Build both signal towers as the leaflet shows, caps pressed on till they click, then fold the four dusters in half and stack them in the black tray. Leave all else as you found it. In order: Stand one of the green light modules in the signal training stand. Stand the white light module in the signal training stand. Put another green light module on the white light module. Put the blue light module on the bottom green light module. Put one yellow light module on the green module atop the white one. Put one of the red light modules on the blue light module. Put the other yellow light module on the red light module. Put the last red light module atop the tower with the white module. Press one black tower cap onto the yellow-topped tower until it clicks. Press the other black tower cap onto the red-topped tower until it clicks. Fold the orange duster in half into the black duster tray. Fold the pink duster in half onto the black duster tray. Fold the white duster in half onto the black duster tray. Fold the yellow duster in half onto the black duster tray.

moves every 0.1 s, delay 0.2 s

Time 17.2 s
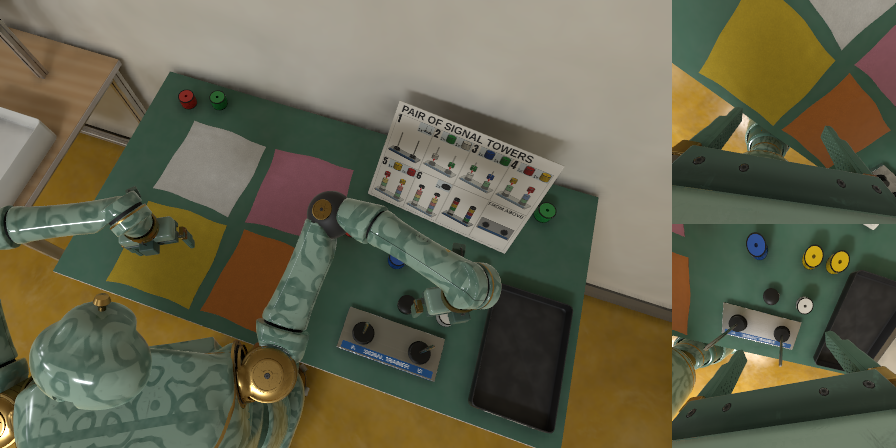C569 R552730293500600500599500517110e496693329 L395746330500600501598500518110e327686310

B525540518
B525540518
B525540518
B525540519
B525539518
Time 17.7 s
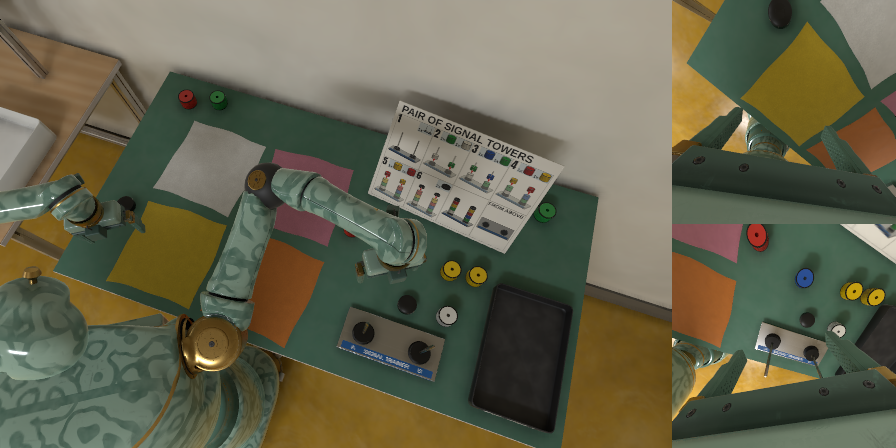C569 R522730313500600500597500524110e464693344 L364746338500600501597500524110e298686313

B524537517
B523535516
B522534515
B520531514
B517528513
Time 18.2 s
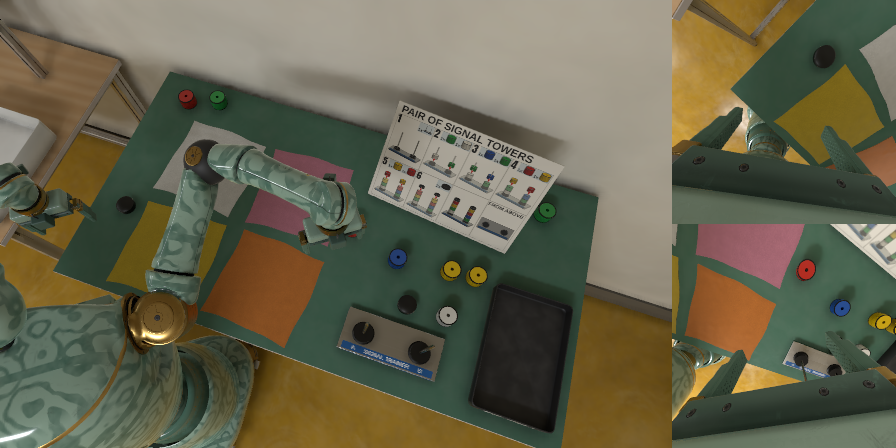C569 R493730330500600500595500530110e433693357 L333746344500600501595500531110e269687315

B516525512
B514522510
B511518508
B509513506
B506509504
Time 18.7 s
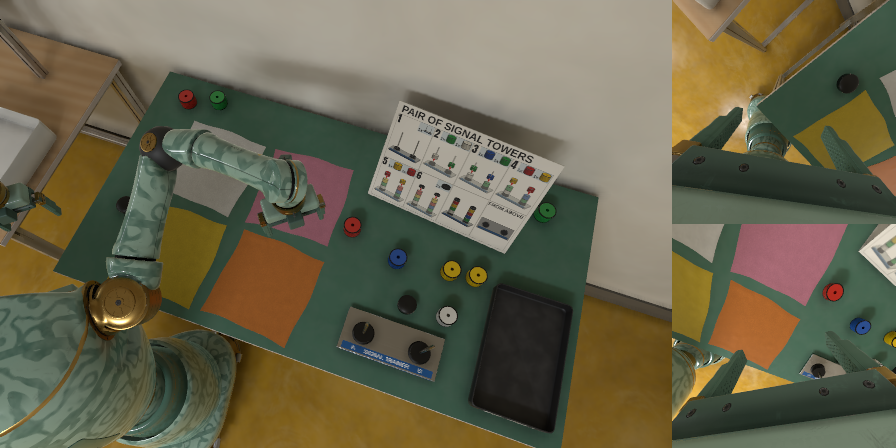C569 R473730340500600500594500534110e410693365 L312746347500600501594500535110e248686315

B503505502
hold
hold
hold
hold
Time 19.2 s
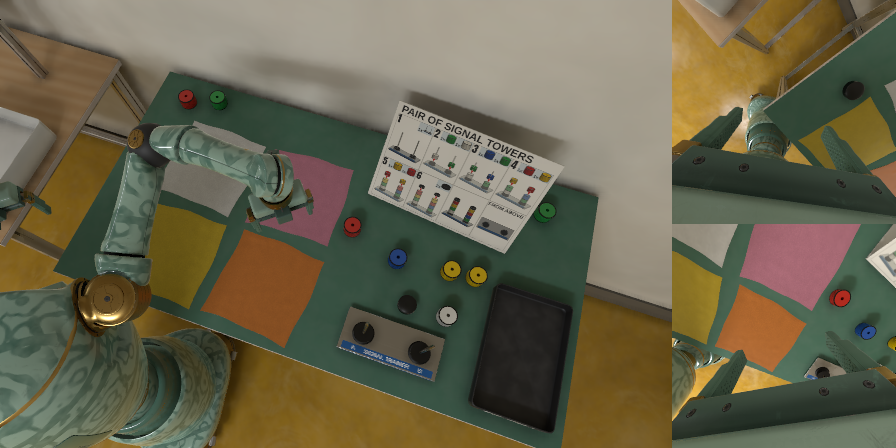C569 R468730342500600500594500535110e403693367 L307746348500600501593500536110e242687315

hold
hold
R501500497498499500500
R501500494496499500500
R502501491494498499500
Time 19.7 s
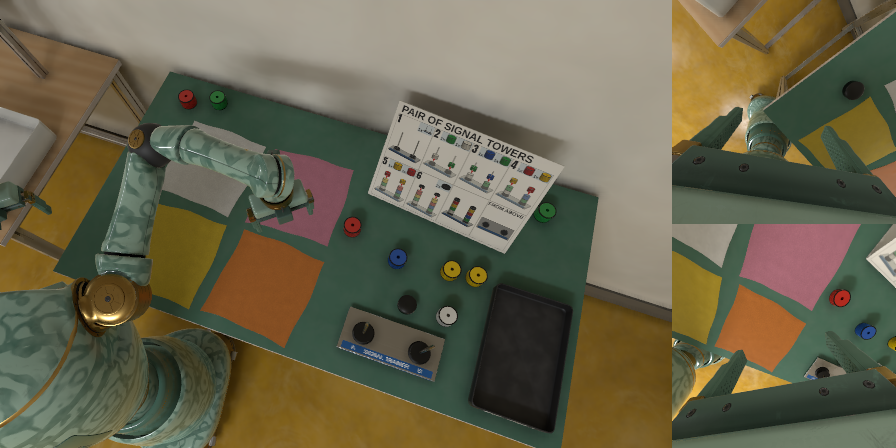C569 R468730342500600500593500536110e404693367 L308746348500600501593500536110e242686315

R502501489491497499500
R503500486489497499500e503515503
R504499483487496499500e504517503
R504497480484495500500e504519503
R505495479482495500500e503521503
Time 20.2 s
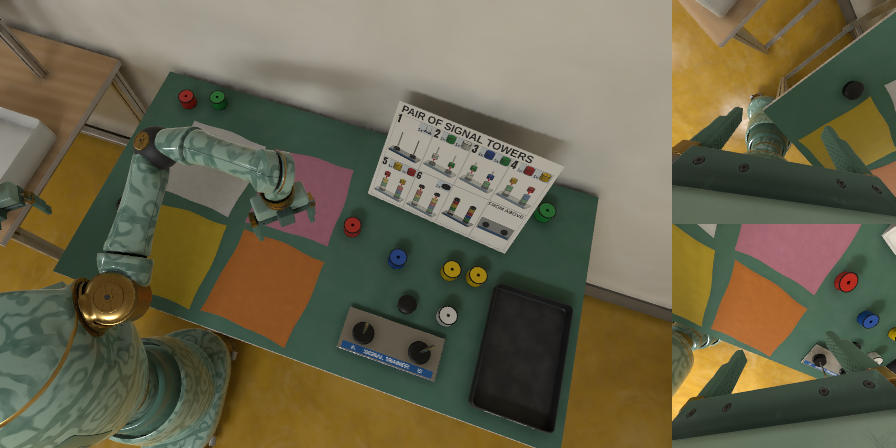C569 R470731336502599483592505540110e404697368 L308746348500600501593500536110e242686315

R505493477480495500500e505523502
R505490475478495501500e506525501
R505485474475494501500e507528500
R505481475474495502500e507529499
R504476475472495503500e509530497
